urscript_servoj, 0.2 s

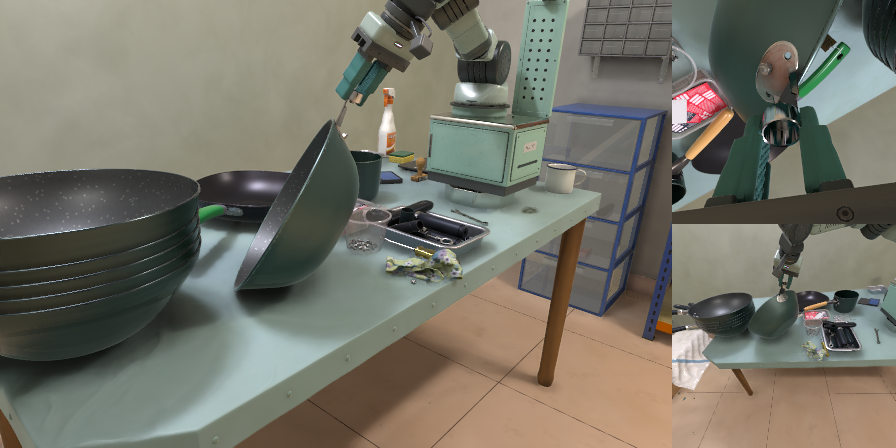R joints -10 64 41 37 -70 92 135, 669 102 1040, 24 -51 -82, 94 -9 33, 26. Camera 1301 689 1110, -67 -66 -33, -70 71 2
servoj([-0.1778, 1.1206, 0.7183, 0.6482, -1.2300, 1.6010, 2.3540])
rq_move(185)

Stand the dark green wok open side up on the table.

servoj([-0.2716, 1.1510, 0.6567, 0.6662, -1.2789, 1.6311, 2.4931])
rq_move(255)
